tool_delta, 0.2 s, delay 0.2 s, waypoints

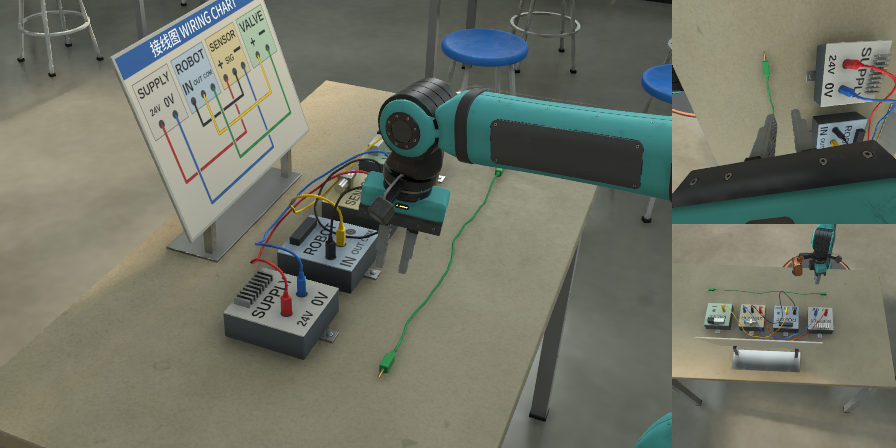R 82 691 979, -11 99 5, -96 -12 24, 22. Camera 835, 0 54 84, 100 -1 0

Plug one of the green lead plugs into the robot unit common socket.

R519485532507535514500
